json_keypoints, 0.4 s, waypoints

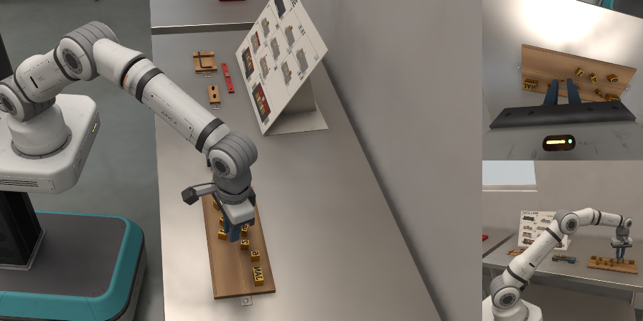R 625 -374 82, 0 -1 -100, -48 88 -1, 17. Base. Camera 663 -1051 955, -3 72 -70, 100 6 3
{"arm": {"points": [624.8, -372.8, 202.5, 633.8, -389.7, 82.6, 616.0, -357.4, 82.4]}, "base": [0.0, 0.0, 0.000]}

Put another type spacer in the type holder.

{"arm": {"points": [599.9, -263.0, 204.4, 607.9, -268.7, 84.3, 591.5, -256.6, 84.4]}, "base": [0.1, 0.0, 0.000]}
